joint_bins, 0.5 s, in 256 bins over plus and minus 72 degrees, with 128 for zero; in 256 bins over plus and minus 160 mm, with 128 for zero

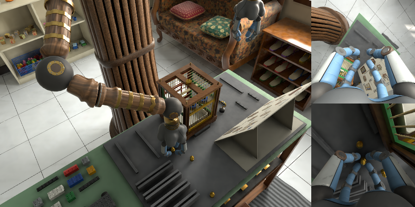R joints 43 65 -122 92 60 -62 49, 589 -180 35, 0 0 -100, 97 26 0, 29, tips 0 -25 179, 24 0 178, 0 24 179, -25 0 179. L joints 84 72 -99 135 70 -96 -44, 459 363 341, 0 0 -100, 9 100 0, 36, tips 0 28 179, 28 0 179, 0 -28 179, -28 1 178. Torso joints 541. Base. Camera 1054 -528 973, -58 35 -73, 58 81 -7

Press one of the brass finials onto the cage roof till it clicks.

128 128 128 128 128 128 128 18 128 136 129 122 128 128 128 121 128 135 128 128 128 128 128 128 128 128 128 47 128 128 128 128 128 128 128 128 128 128 128 128 128 128 128 128
